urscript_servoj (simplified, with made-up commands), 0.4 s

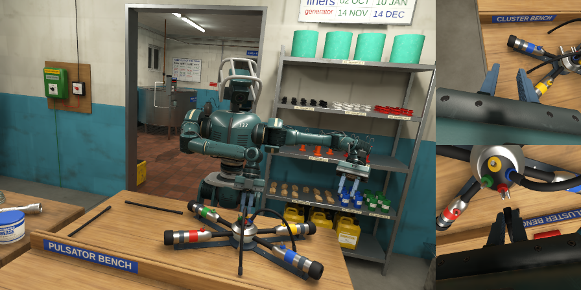R joints 86 -14 -87 64 -117 87 -101, 509 152 164, 38 0 -93, 2 100 1, 13. L joints 95 105 -87 104 -70 57 -26, 421 503 258, 65 -26 -71, -36 -93 1, 32. Torso joints 474. Base. Camera 1449 230 633, -95 -21 -24, -23 97 8
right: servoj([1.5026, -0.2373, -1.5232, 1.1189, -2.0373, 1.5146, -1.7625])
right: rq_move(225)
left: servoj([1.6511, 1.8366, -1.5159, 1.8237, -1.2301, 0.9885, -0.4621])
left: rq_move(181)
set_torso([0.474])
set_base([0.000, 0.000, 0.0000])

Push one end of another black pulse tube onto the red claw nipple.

right: servoj([1.4575, -0.2259, -1.5272, 1.1531, -2.0815, 1.5133, -1.7377])
right: rq_move(254)
left: servoj([1.6507, 1.8369, -1.5171, 1.8236, -1.2297, 0.9872, -0.4631])
